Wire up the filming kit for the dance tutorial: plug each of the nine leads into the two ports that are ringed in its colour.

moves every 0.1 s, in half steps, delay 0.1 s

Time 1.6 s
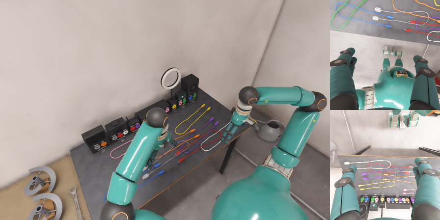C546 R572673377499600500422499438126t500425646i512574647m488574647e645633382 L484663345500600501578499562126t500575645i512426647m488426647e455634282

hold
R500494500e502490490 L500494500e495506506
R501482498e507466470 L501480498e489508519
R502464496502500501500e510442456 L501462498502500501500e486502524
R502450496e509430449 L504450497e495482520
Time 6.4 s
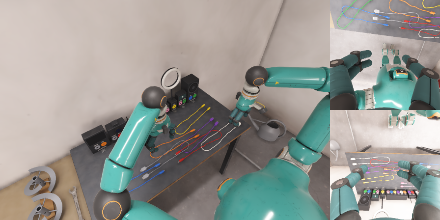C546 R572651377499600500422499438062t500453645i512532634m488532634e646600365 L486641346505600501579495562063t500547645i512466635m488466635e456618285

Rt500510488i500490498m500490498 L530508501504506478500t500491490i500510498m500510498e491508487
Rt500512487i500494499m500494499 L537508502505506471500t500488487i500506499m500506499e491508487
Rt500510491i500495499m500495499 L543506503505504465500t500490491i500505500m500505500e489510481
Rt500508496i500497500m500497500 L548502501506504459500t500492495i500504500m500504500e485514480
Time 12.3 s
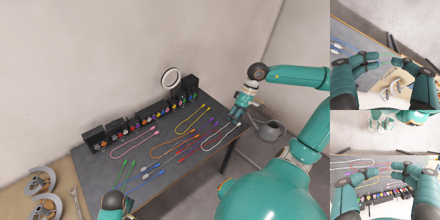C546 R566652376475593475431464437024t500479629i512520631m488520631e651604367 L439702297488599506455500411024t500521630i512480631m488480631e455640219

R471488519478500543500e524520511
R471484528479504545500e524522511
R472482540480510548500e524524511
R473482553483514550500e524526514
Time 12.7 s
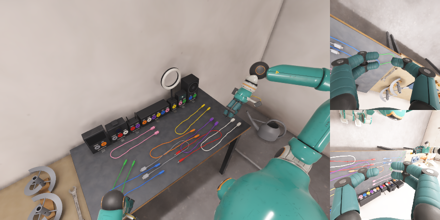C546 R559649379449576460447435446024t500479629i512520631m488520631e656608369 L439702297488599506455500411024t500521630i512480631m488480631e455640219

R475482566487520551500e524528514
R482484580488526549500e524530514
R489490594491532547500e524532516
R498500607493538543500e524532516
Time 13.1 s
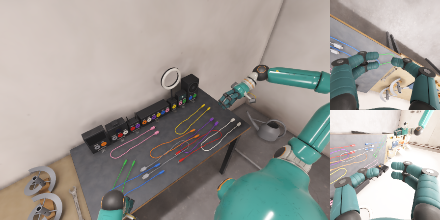C546 R553644394419546462469413461024t500479629i512520631m488520631e661614373 L439702297488599506455500411024t500521630i512480631m488480631e455640219

R510516620494546537500e521534517
R522534627495550529500e521534517
R532556633494554522500e518536517
R544578631492558512500
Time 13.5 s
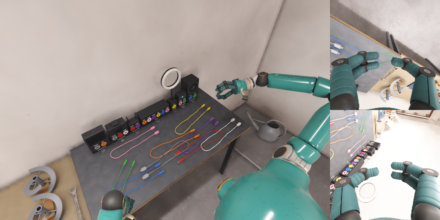C546 R554646420402519490484405473024t500479629i512520631m488520631e666621376 L439702297488599506455500411024t500521630i512480631m488480631e455640219

R557602631486562502500
R575616631469570494500
R589626620450576489500
R599628600435578492500
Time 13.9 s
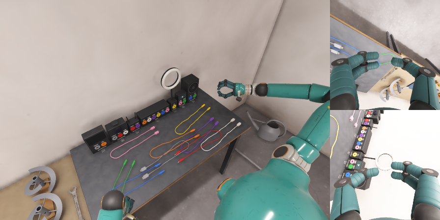C546 R567667451407518533479402495024t500479629i512520631m488520631e669629380 L439702297488599506455500411024t500521630i512480631m488480631e455640219

R605628572426578494500
R601618539426570492500e509518504
R591604514435560487500e507518503
R574586497448544480500e504514506
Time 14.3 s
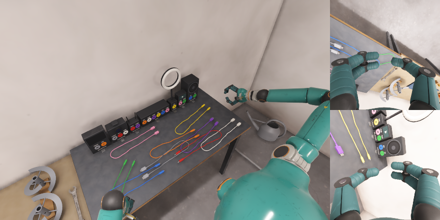C546 R589696467437550560487417555024t500479629i512520631m488520631e670633382 L439702297488599506455500411024t500521630i512480631m488480631e455640219

R558564490463526471500e499514511
R541538488474508466500e499512511
R530524488480496462500e496514514
R523508489486486460500
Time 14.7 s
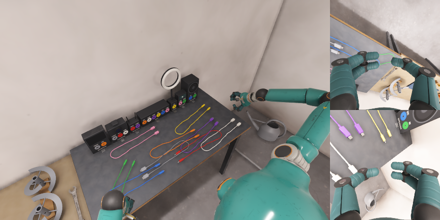C546 R603711465462577552487440579024t500479629i512520631m488520631e670636384 L439702297488599506455500411024t500521630i512480631m488480631e455640219

R520498490488480461500
R518494486487478463500
R517492484487478467500
R517488482485480471500
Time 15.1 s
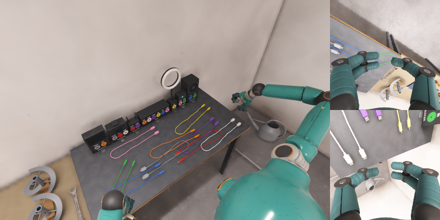C546 R608712462480590539461456581024t500479629i512520631m488520631e669638387 L439702297488599506455500411024t500521630i512480631m488480631e455640219

R517486479486480473500
R514484480485480475500
R514484480484480477500
R511482481484482482500
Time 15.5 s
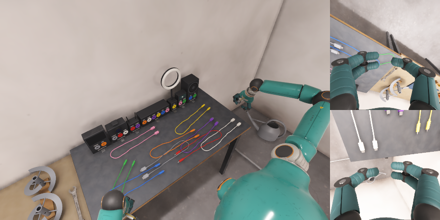C546 R612709457494596527441474577024t500479629i512520631m488520631e667640389 L439702297488599506455500411024t500521630i512480631m488480631e455640219

R511482481487484485500
R510484483489486486500
R510486485488486488500
R506488487489488490500
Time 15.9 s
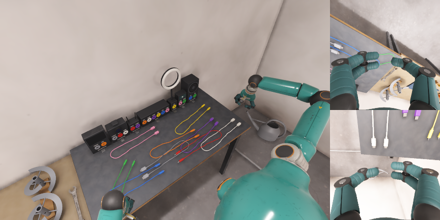C546 R615705453503598517429490570024t500479629i512520631m488520631e666641391 L439702297488599506455500411024t500521630i512480631m488480631e455640219

R504490491493490492500
R503492493494494493500
R503494495495496496500
R502498496
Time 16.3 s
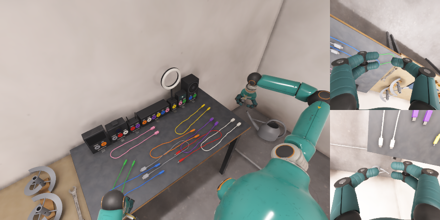C546 R616703451508599512424499565024t500479629i512520631m488520631e665641392 L439702297488599506455500411024t500521630i512480631m488480631e455640219

hold
hold
hold
B504502499
B512506498
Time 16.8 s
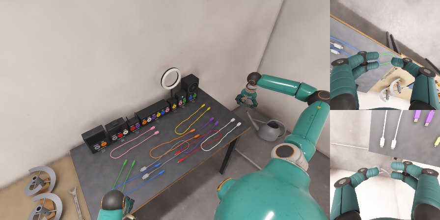C546 R616703450509599511423500564024t500479629i512520631m488520631e665642392 L439702297488599506455500411024t500521630i512480631m488480631e455640219

B524511496
R494500504 B535515493
B544519491
B551523490
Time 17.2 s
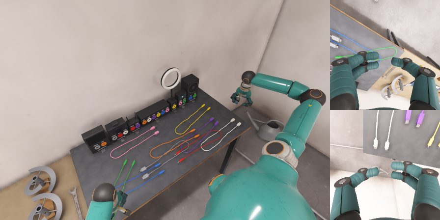C546 R608702455509599511424500565024t500479629i512520631m488520631e657641396 L428702305488599506453500411024t500521630i512480631m488480631e445640225

B556525490
B558526489
B559526489
B555525489
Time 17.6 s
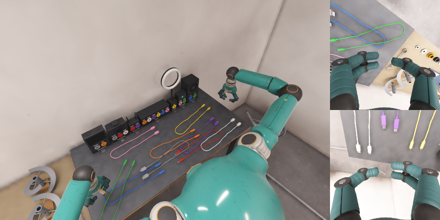C546 R589702467509599510426500568024t500479629i512520631m488520631e638641405 L405702323488599507451500413024t500521630i512480631m488480631e420640242

B551523490
B544520492
B537516493
B527512495
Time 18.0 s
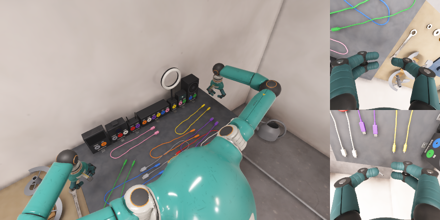C546 R573702478510599510428500570024t500479629i512520631m488520631e619642415 L385703339488599507448500414024t500521630i512480631m488480631e397640258

B516507497
hold
hold
hold
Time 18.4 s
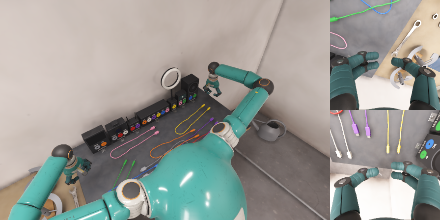C546 R569702481510599510429500570024t500479629i512520631m488520631e613642419 L380702343488599507448500415024t500521630i512480631m488480631e389640264

hold
hold
hold
hold
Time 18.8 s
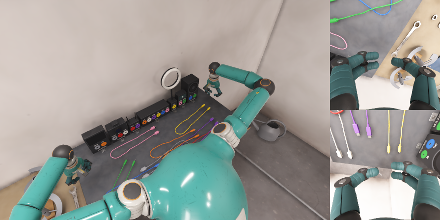C546 R569702481510599510429500570024t500479629i512520631m488520631e613642419 L380702343488599507448500415024t500521630i512480631m488480631e390640264

R496516505
R490536513
R483562523501500498500
R477578529504500497500
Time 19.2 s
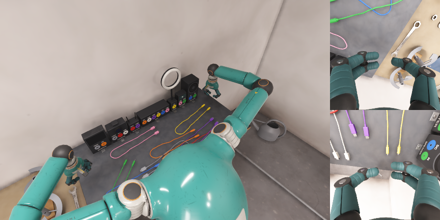C546 R568708482510599510429500571024t500479629i512520631m488520631e612643420 L380702343488599507448500415024t500521630i512480631m488480631e390640264

R473584534504498497500
R472582536504498497500
R473570534
R477550531503500499500
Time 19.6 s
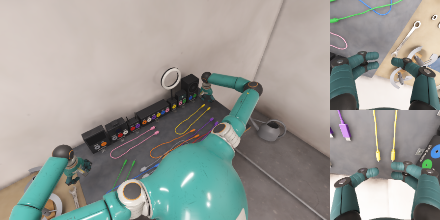C546 R562726490512599511429500570024t500479629i512520631m488520631e606653429 L380702343488599507448500415024t500521630i512480631m488480631e389640264

R482532525
R488518516
R491508509
R496504505
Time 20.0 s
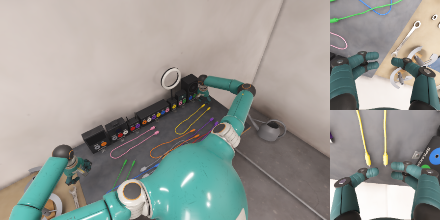C546 R559732495512599512429500570024t500479629i512520631m488520631e601659433 L380702343488599507448500415024t500521630i512480631m488480631e389640264

hold
hold
hold
R502520501500502500500
R501542503500504500500
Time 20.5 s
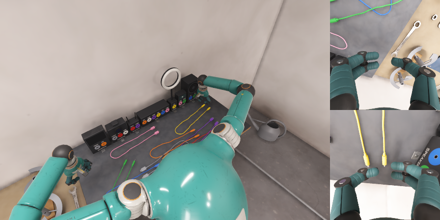C546 R558732495512599512429500570024t500479629i512520631m488520631e601660434 L380702343488599507448500415024t500521630i512480631m488480631e389640264

R501552503501504498500
R502546501501504498500
R500536500
R500526500
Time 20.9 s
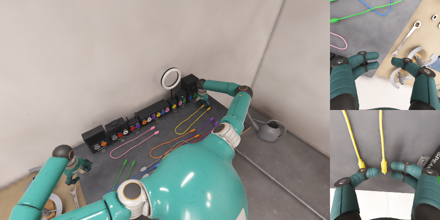C546 R558742495513598512431500572024t500479629i512520631m488520631e599664435 L380702343488599507448500415024t500521630i512480631m488480631e389640264

R500522500
R500518500e497502501
R501516498e496500503
Ri500502503
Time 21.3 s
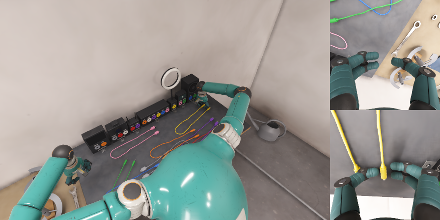C546 R558746496513598513431499572023t500479629i512518628m488520631e598666435 L380702343488599507448500415024t500521630i512480631m488480631e389640264

Rt500500501
Ri500503504
Rt500504501i500499503m500496500
R502506496t500505501i500498503m500495500
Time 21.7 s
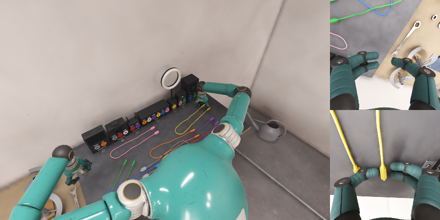C546 R558746496512598513431499573023t500479629i512518628m488520631e598666435 L380702343488599507448500415024t500521630i512480631m488480631e389640264

R502502496
Rt500503500i500497502m500495500
Rt500503500i500497502m500495500
Rt500503500i500497501m500495500
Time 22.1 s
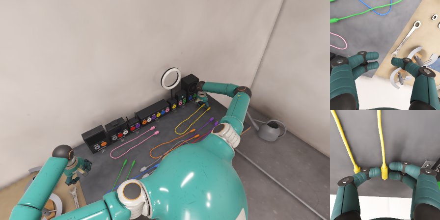C546 R558746496512598513431499573014t500484629i512516629m488514631e598666435 L380702343488599507448500415024t500521630i512480631m488480631e389640264

Rt500503500i500497501m500495500
Rt500499500i500496501m500500499
Rm500501500
Ri500497502
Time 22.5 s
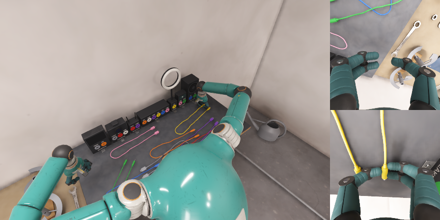C546 R558746496513598513431499573009t500485630i512512629m488511631e598666435 L380702343488599507448500415024t500521630i512480631m488480631e390640264

Ri500501501
R503506499t500508496i500496499m500494497
Rt500515491i500491495m500488494
R503502499t500519487i500486492m500484490
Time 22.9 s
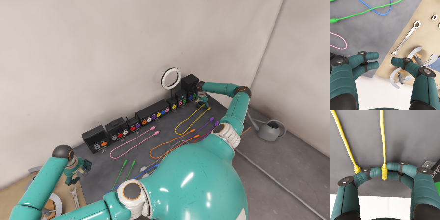C546 R558746496512598513431499572007t500487629i512511629m488511630e598666435 L380702343488599507448500415024t500521630i512480631m488480631e389640264

R502484496m500486491
R496462494498498499500t500517488i500486493m500485491
R481442489500484500500t500515491i500488494m500487493
R468436478500468500500t500513492i500490495m500488494
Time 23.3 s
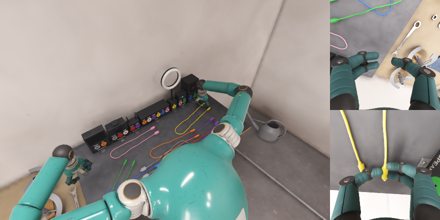C546 R557741495513598512430500571005t500488628i512510629m488510630e599664435 L380702343488599507448500415024t500521630i512480631m488480631e389640264

R450438465500448500500
R435446456500434500500
R430466451498428499500t500514491i500489494m500487493
R428484451498424499500t500516490i500487493m500485492
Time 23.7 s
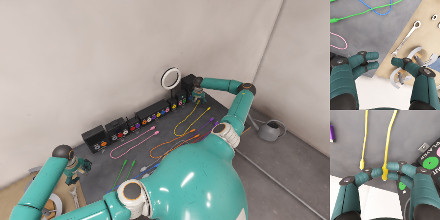C546 R546728487507598517407500536005t500488629i512510630m488510630e601658433 L380702343488599507448500415024t500521630i512480631m488480631e390640264

R427496452498424499500t500517488i500486492m500484491
R426500452500424500500t500518487i500485491m500483490e484502510
R421506452499426502500
R418512454499428502500t500516490i500487493m500485492
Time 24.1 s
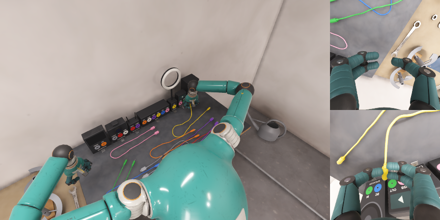C546 R530727476497598518402501480005t500488629i512510630m488510630e599658434 L380702343488599507448500415024t500521630i512480631m488480631e389640264

R421522465499440502500t500513491i500489494m500487493
R430522480500454500500
R452520499500472500500t500514491
R474514512
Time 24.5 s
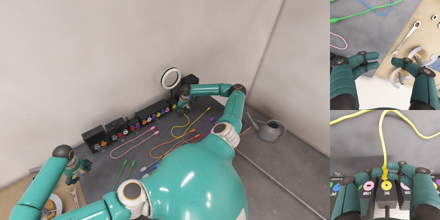C546 R513731470490598515419500442005t500488629i512510630m488510631e592664439 L380702343488599507448500415024t500521630i512480631m488480631e389640264

R489508510500498500500
R496504505
R499502502
hold
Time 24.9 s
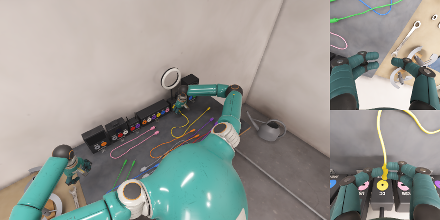C546 R511733471489598515420500440005t500488629i512510630m488510631e588666441 L380702343488599507448500415024t500521630i512480631m488480631e389640264

hold
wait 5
R495502515500498500500
R490504531502496501500
R488508534501496503500
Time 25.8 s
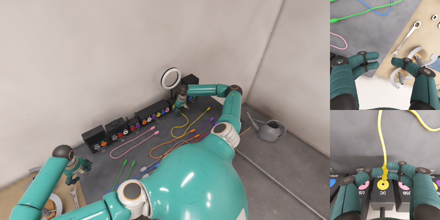C546 R511733474489598515421500439005t500488629i512510630m488510631e588666441 L380702343488599507448500415024t500521630i512480631m488480631e389640264

R489510528
R491514520500498500500
R491514514
R492510512
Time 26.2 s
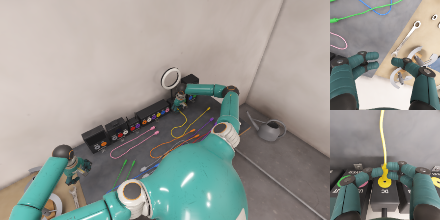C546 R508735479488598515422500438005t500488629i512510630m488510631e584669442 L380702343488599507448500415024t500521630i512480631m488480631e389640264

R493504510
R494502508
R494502508
R496500509
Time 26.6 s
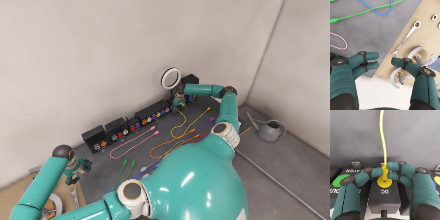C546 R507736481488598515422500438005t500488629i512510630m488510631e582670443 L380702343488599507448500415024t500521630i512480631m488480631e389640264

R495500511
R492498512t500515490i500488493m500486492
R491498514t500516489i500486492m500485492
Rt500518487i500485491m500483490
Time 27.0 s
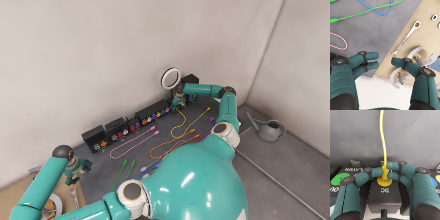C546 R506736482488598514422500438005t500488629i512510631m488510631e580671443 L380702343488599507448500415024t500521630i512480631m488480631e389640264

Rt500519486i500484490
hold
hold
R494498513t500520484i500483489m500481488
R490498515t500521484m500480488
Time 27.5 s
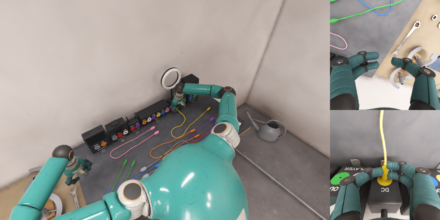C546 R506736483488598514422500438005t500489629i512510630m488510631e580671443 L380702343488599507448500415024t500521630i512480631m488480631e389640264

R490498515i500482489
R490498517
hold
hold
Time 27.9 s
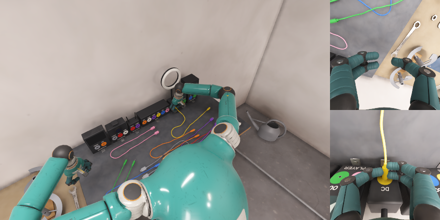C546 R505736483489598514422500438004t500489629i512510630m488510631e579671444 L380702343488599507448500415024t500521630i512480631m488480631e389640264

R495500511
R497500505
hold
hold
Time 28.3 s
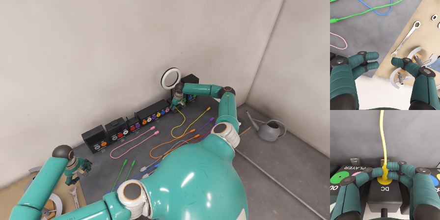C546 R505736483488598515422500438004t500489629i512510630m488510631e579671444 L380702343488599507448500415024t500521630i512480631m488480631e390640264

hold
R498500504t500519486i500484490m500482489 L498518504
R500500500t500509493i500493495m500492494 L497534507
Rt500497499i500504499m500503499 L498536508
Rt500492500i500508500m500508500 L499528506
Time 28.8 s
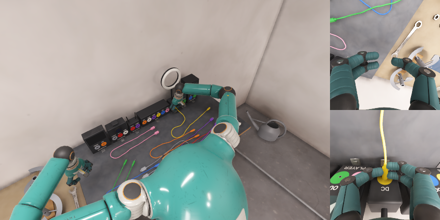C546 R505736483488598515422500438004t500489629i512510631m488510631e580671443 L380706343488599507448500415024t500521630i512480631m488480631e389640265

Rt500491501i500509500m500508500 L499516502
Ri500508501m500507500
Rt500498500i500503500m500503500
R501498498i500500501m500501500
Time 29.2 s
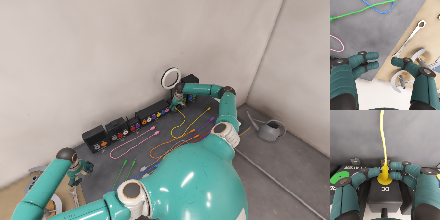C546 R505736483488598515422500438021t500480629i512518630m488518630e580671443 L380710344488599507447500415024t500521630i512480631m488480631e388640266

R503480493t500501500i500499500m500499500e507482499
R504462482t500499500i500501500m500501500
R492460465500504500500i500501500
R476468447500508500500
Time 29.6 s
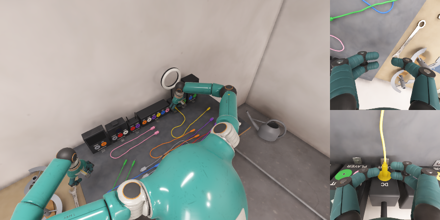C546 R506732481488598515422500438021t500480629i512519631m488519630e581668443 L380710344488599507448500415024t500521630i512480631m488480631e388641266

R455482428500514500500
R438494411498518499500
R429498402498524499500
R427498397498528499500e427514514
